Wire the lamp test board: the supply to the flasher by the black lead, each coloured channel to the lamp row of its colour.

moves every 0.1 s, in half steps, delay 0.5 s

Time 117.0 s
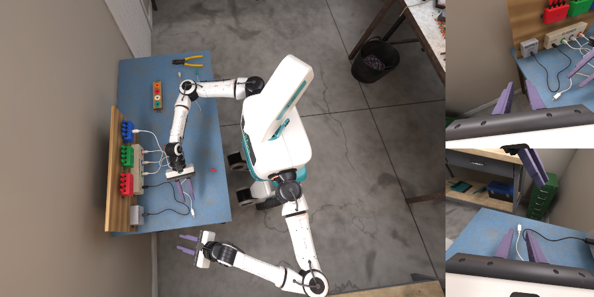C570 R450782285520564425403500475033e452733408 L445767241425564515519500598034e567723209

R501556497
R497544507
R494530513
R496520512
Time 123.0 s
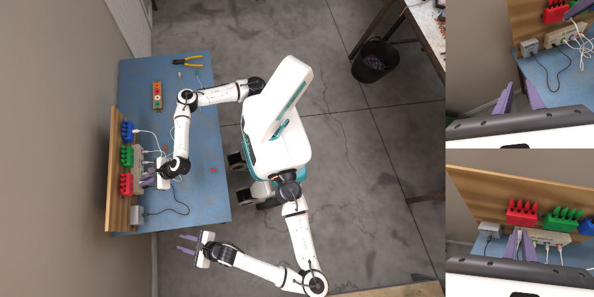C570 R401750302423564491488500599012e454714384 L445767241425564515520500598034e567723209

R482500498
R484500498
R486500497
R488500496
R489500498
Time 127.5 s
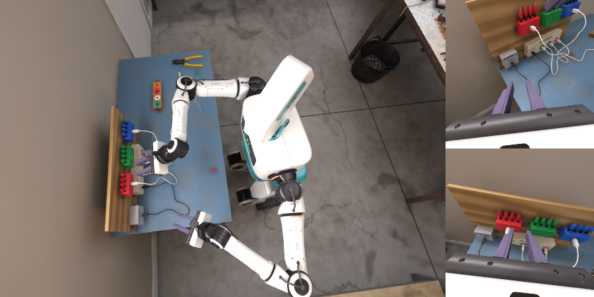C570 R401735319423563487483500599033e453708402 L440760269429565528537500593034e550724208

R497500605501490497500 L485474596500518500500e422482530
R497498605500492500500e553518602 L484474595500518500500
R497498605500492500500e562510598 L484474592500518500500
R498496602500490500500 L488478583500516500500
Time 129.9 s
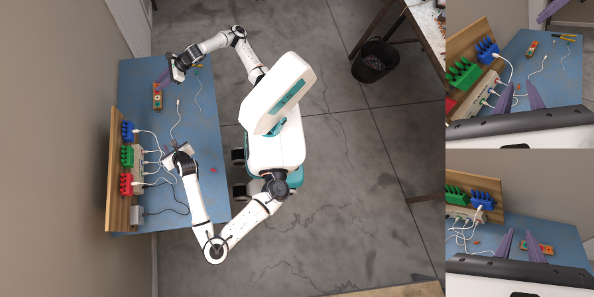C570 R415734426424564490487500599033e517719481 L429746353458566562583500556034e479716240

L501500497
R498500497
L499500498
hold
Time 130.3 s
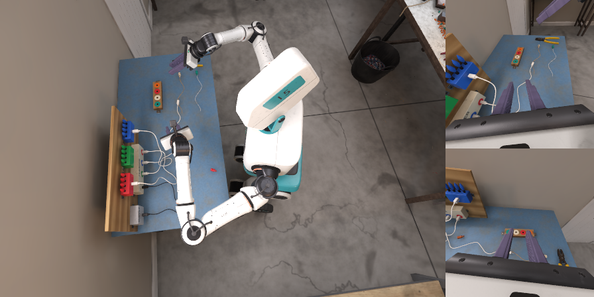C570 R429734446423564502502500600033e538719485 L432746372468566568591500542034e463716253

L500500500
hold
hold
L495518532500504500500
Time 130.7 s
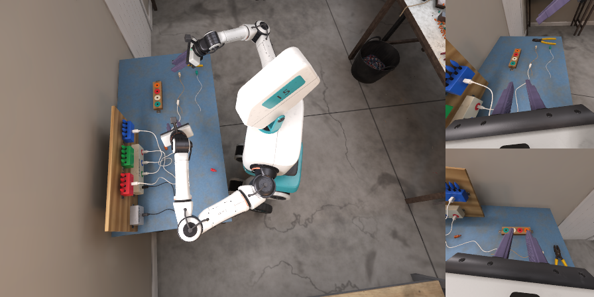C570 R430734447423564503503500600033e539719485 L432746373469566568591500541034e462716254

L491536566500510500500
L490546586500512500500
L490546590500514500500
L494548593500514500500
L495550594500512500500
L496550596498514501500e485520589
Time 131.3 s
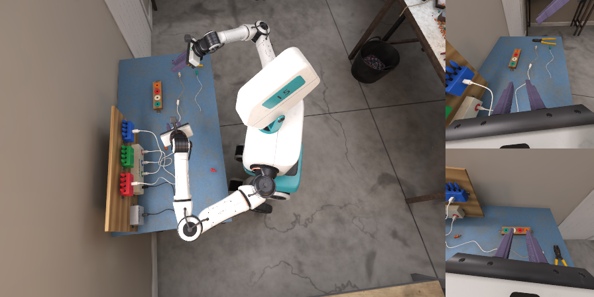C570 R430734447423564503504500600033e539719485 L431749378471566569592500539034e459718260

L497552593501514502500e491522588
L492562582501516502500
L485568568500518500500
L481564544500518500500
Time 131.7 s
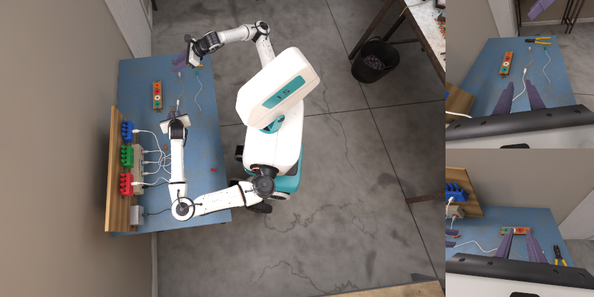C570 R430734447423564503504500600033e539719485 L430759398479567571596499529034e453724278

L482556519501514502500
L486536504501508502500
L494516502500504500500
hold
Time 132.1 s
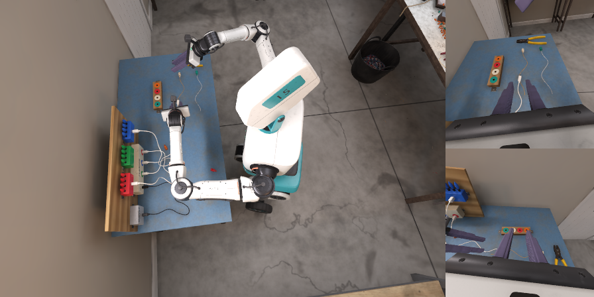C570 R430734447423564503504500600033e539719485 L429772417487567573598500517034e453730296

hold
L499500498
hold
hold
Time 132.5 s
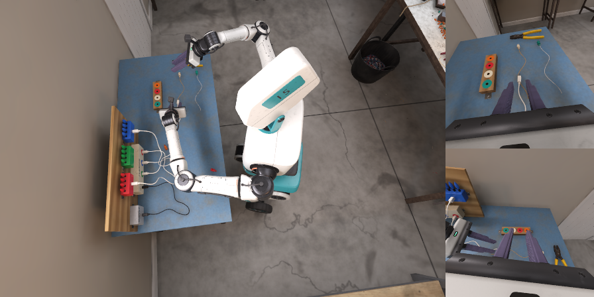C570 R430734447423564503504500600033e539719485 L426782421494567574600500508034e454737300

hold
L497514521
L494528542
L496538548
L494540545501500502500
L496540534
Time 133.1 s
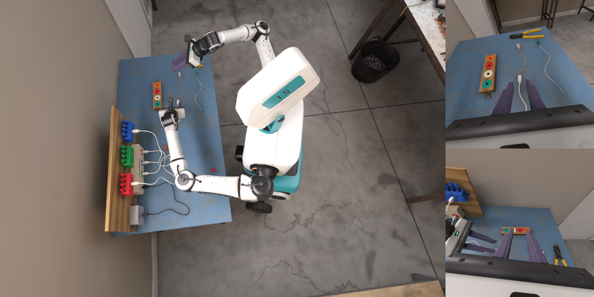C570 R430734447423564503504500600033e539719485 L426783421494567574600500508034e454737300

L498534523
L499526513
L499516506
L498508501
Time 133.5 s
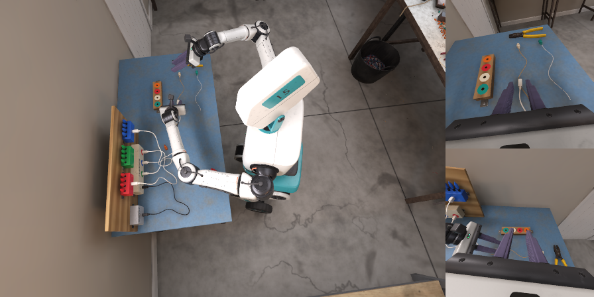C570 R430734447423564503504500600033e539719485 L425790431495567574600500507034e457741312

hold
hold
L500500500500500500466
hold
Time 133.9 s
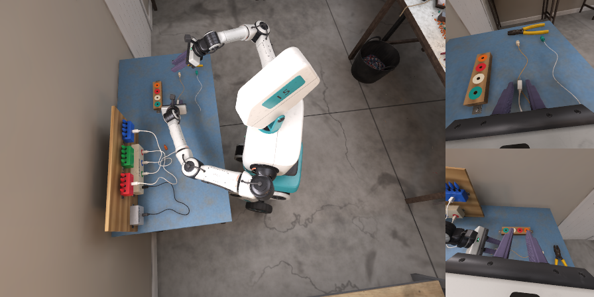C570 R430734447423564503504500600033e539719485 L424796434494567574600500508034e460744316

hold
hold
hold
hold
hold
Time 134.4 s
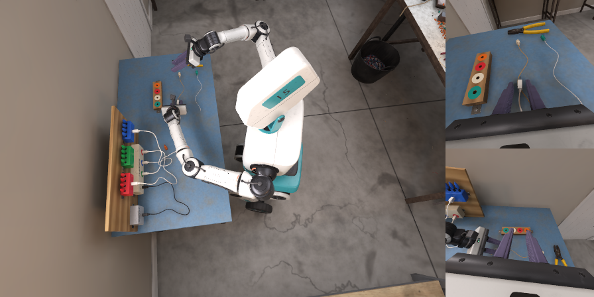C570 R430734447423564503504500600033e539719485 L424796434494567574600500508033e460744316

hold
L497466492
L495430484
L491408479503500501500
L494402480504502499500
L493398478504502499500
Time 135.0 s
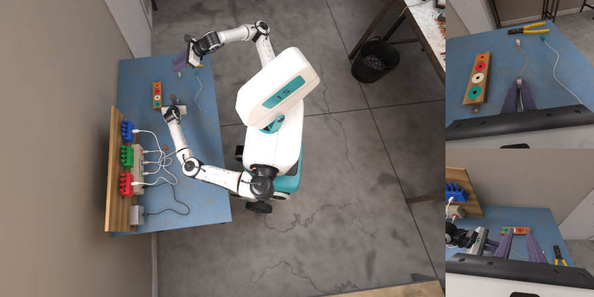C570 R430734447423564503504500600033e539719485 L424796434494567574600500508012e460744316

L493398478507500500500
L491398479510500501500
L491400475510498501500
L490410463507490500500
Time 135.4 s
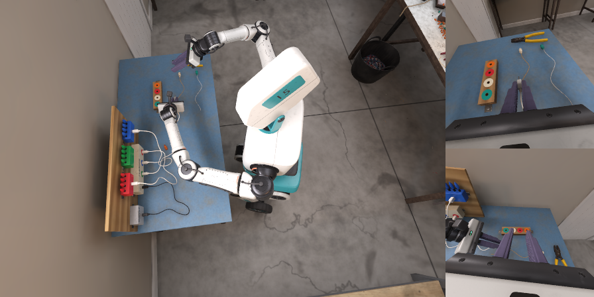C570 R430734447423564503504500600033e539719485 L423778430494566575600500508012e456735310

L487424448506480501500
L486450439506472501500
L487474437504468499500
L487486437503466501500
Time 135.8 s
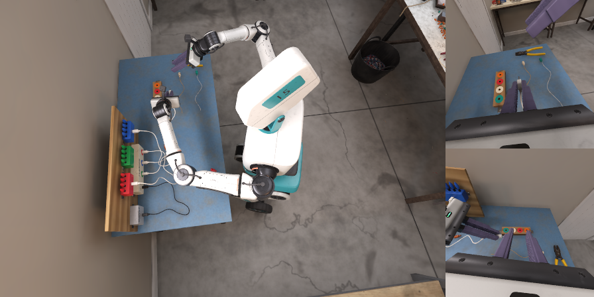C570 R430734447423564503503500600033e539719485 L421756425493561579600500508012e453727303

L487490434503466501500
L489492433502464499500
L487492434502464499500
L487494434500464500500
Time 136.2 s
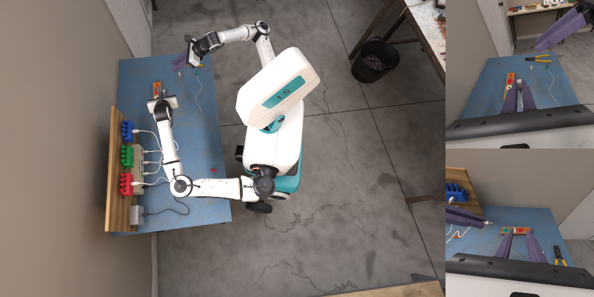C570 R430734447423564503503500600033e539719485 L418744412477557579596500528012e452719288

L489494433499464498500
L489492433499464498500e509478477
L491492432499464498500
L492496433498464497500
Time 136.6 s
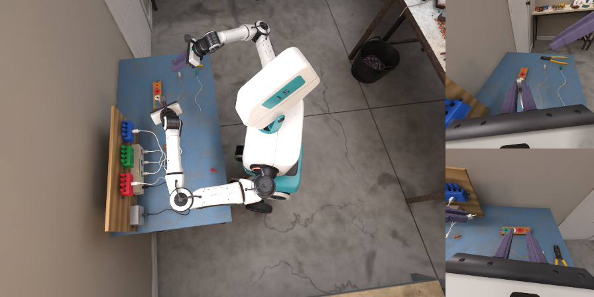C570 R430734447423564503503500600033e539719485 L415741398456556571585500552012e454715276

L491498432498464497500
L491498432498464497500
L492498431498464497500
L491500432498464497500
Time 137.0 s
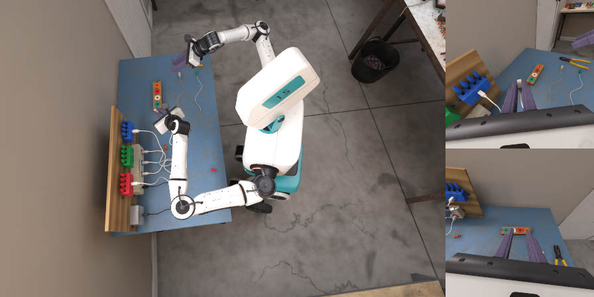C570 R430734447423564503503500600033e539719485 L412740383439556556568500574012e456711270

L491504432497464495500e503484498
L492508433497466495500e504482499
L492510433497466495500e502494499
L492516433498464494500
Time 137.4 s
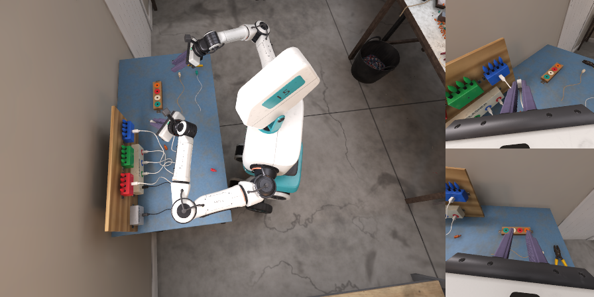C570 R430734447423564503504500600033e539719485 L410739367428558537545499589012e457709268

L489520436498464494500
L483524434498464494500
L475528437500466493500
L466532456500478493500
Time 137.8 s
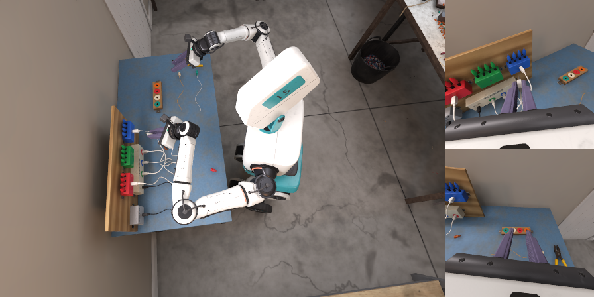C570 R430734447423564503504500600033e539719485 L408740352423561516520500598012e458707267

L462532475499490496500e499510496
L472522490501496497500e500502500
L486510497e500502500
hold
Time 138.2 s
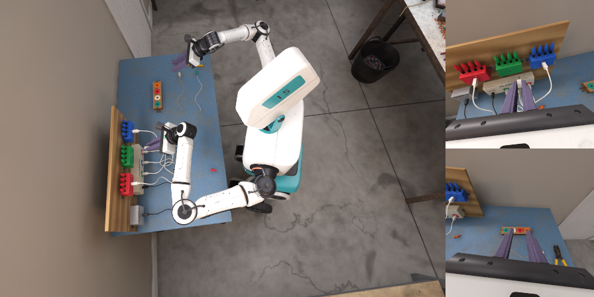C570 R430734447423564503504500600033e539719485 L404746338424565495493500600012e458709267

hold
hold
hold
hold
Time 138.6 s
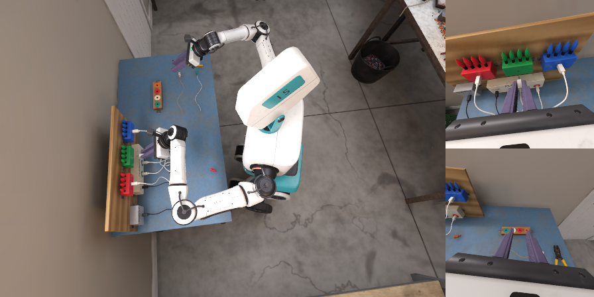C570 R430734447423564503504500600033e539719485 L398751335427567491488500599012e457710266

L490500499
L480500499
L479502497
L483500497
L484500498
L486500500
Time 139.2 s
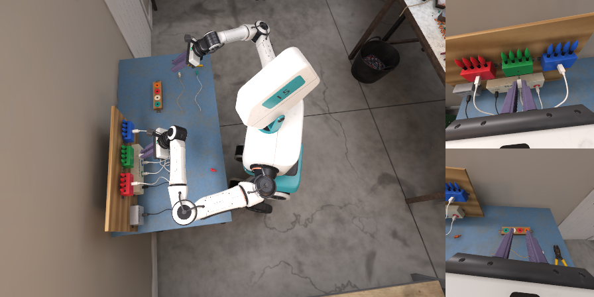C570 R430734447423564503504500600033e539719485 L397750335426567491488500599012e457710266

L487500499
L489500498
L492500498
hold
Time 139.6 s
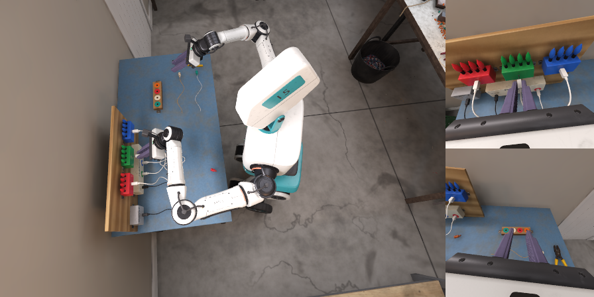C570 R430734447423564503504500600033e539719485 L393751334427567492488500599012e457711267

hold
L484500498
L476500497
L471500495
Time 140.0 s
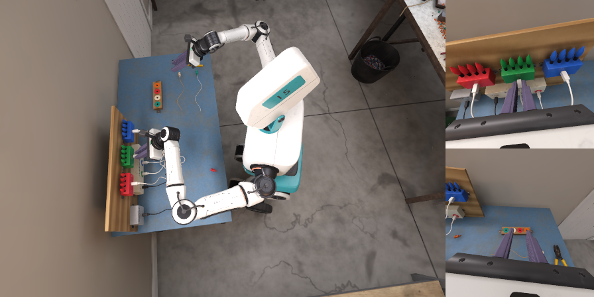C570 R430734447423564503504500600033e539719485 L391751334427568492489500599012e457711267

L469500497
L468500495
L471500495
L481500496
L492498498
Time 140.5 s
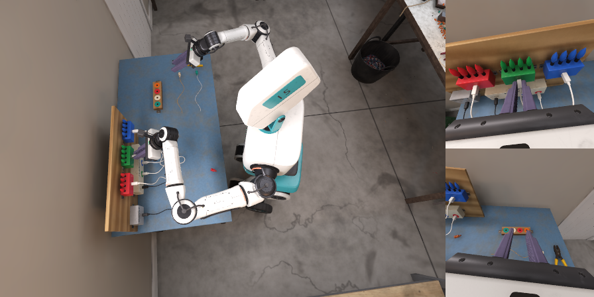C570 R430734447423564503504500600033e539719485 L390751334427568491489500599012e457711267

L500498500
L503498501
L498498501
L493498500
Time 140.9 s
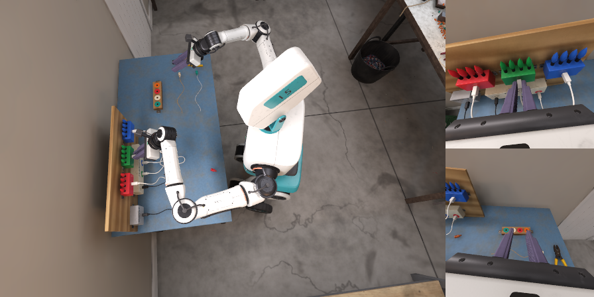C570 R430734447423564503504500600033e539719485 L390751334429569491489501599012e457711267

hold
L492498498
hold
hold
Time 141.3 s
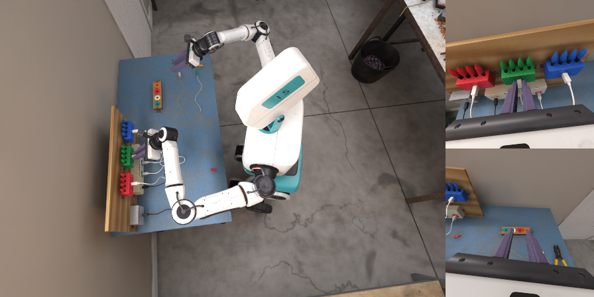C570 R430734447423564503504500600033e539719485 L390751334427568492489500599012e457711267

L500500500500500500500
hold
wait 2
L498502501500500500522
hold
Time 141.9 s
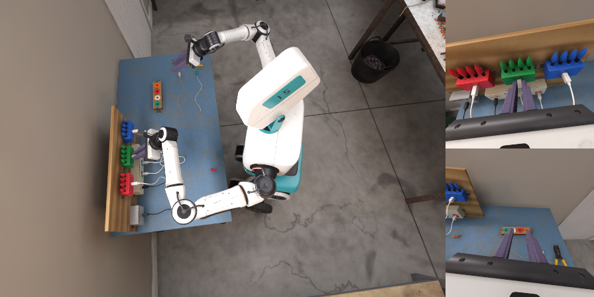C570 R430734447423564503504500600033e539719485 L390751334427568492489500599012e457711267

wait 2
L500500500
hold
L507488500501500502516
L522462500
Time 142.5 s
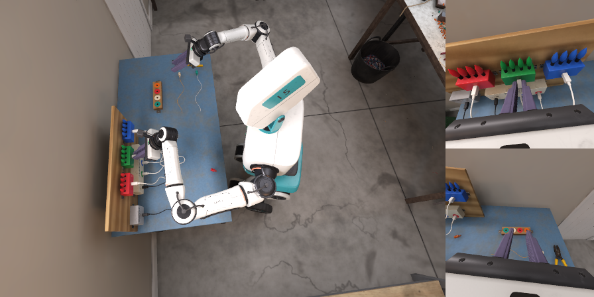C570 R430734447423564503504500600033e539719485 L390751334427568491489500599026e457711267

L538440496
L552432485498498501500
L561436469
L563448451
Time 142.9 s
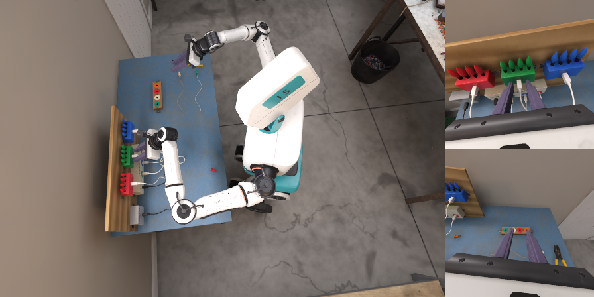C570 R430734447423564503504500600033e539719485 L390750334427568492489500599050e457711267

L561458436
L561466429
L561468429e547482433
L559468430e557472434
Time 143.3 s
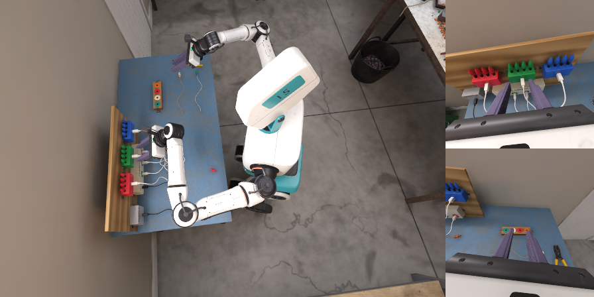C570 R430734447423564503503500600033e539719485 L401736331426567491488500599050e460705263

L555470435e554482440
L548476442
L533482456
L517490479
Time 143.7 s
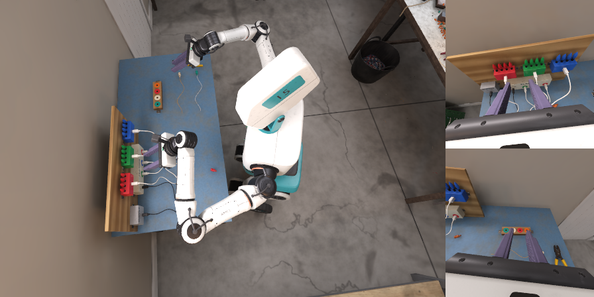C570 R430734447423564503503500600033e539719485 L414728316426567491488500599050e468702249

L504498495
hold
hold
hold
